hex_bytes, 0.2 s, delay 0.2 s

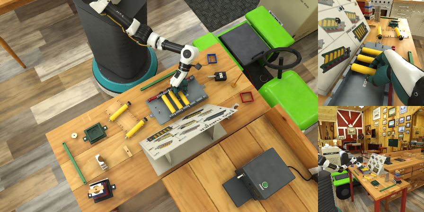R 161 1278 554, 30 82 -49, -85 0 -52, 9, tips 15 31 124, 15 65 125, 7 45 64, -10 42 57, -22 41 52. Base. Camera 1315, 3 93 36, 100 -3 0

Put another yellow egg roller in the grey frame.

800800800800800800EA17F07848197F287981A800800800800800800800800800800800800
